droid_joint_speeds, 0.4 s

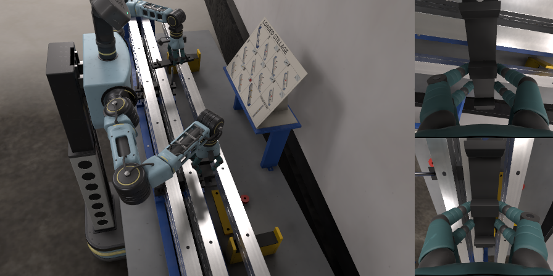R joints 106 95 -97 131 95 -98 35, 337 -358 305, 0 0 -100, 100 2 0, 33, tips 19 -24 130, 19 26 130, -19 26 131, -19 -24 130. L joints 78 85 -72 130 93 -95 -37, 360 315 294, 1 1 -100, -14 99 1, 33, tips 19 23 130, 19 -26 130, -19 -25 130, -19 25 130. Torso joints 736. Base. Camera 86 -1060 1265, 22 64 -74, 97 -25 8

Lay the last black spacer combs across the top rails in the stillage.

[0.00, 0.00, 0.00, 0.00, 0.00, 0.00, 0.00, 0.84, 0.000, 0.000, 0.000, 0.000, 0.000, 0.000, 0.000, 0.000, 0.000, 0.000, 0.000, 0.000, -0.01, 0.05, 0.03, 0.10, 0.02, 0.00, -0.06, 0.83, 0.000, 0.000, 0.000, 0.000, 0.000, 0.000, 0.000, 0.000, 0.000, 0.000, 0.000, 0.000, 0.000, 0.000, 0.000, 0.000]
